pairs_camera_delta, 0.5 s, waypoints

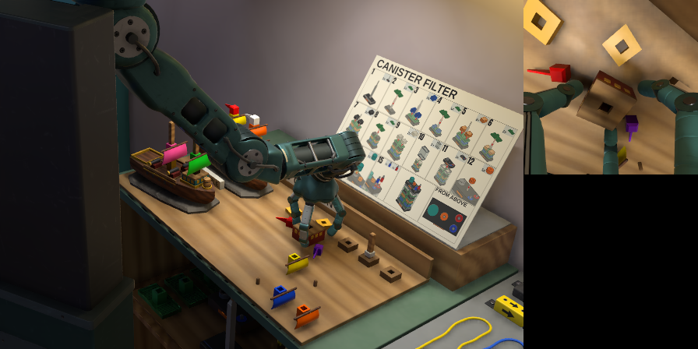R 111 126 1606, -7 88 47, 64 40 -66, 75, tips 0 -46 153, 40 23 153, -40 23 152. Base. Camera 1705, 6 -88 -48

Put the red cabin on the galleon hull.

position x=+0 y=+0 z=+0 rotation rx=+0.0 ry=+0.0 rz=+0.0 grip=-14 thumb thumb_x=+0 thumb_y=+8 thumb_z=+0 index index_x=-8 index_y=-5 index_z=+0 middle middle_x=+6 middle_y=-3 middle_z=+0 | base forward=+0 left=+0 turn_left=+0.0
